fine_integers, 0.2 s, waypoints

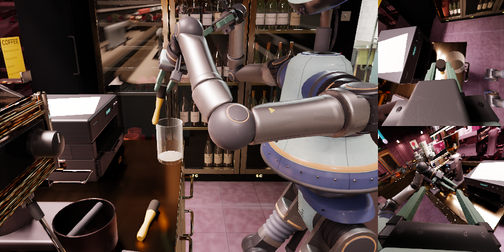R 336 -179 1330, 54 80 -25, 68 -60 -42, 80. L 485 -43 1171, 34 -59 -73, -94 -22 -26, 24. Camera 419 807 1361, -1 -94 -35, -100 2 -1
33650,-17933,133034,-19340,-5143,-11691,8000,48541,-4337,117055,20469,-17985,10168,2383

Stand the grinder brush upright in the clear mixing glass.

33666,-17935,133020,-19336,-5147,-11686,8000,48077,-6739,117644,20590,-16507,9253,0
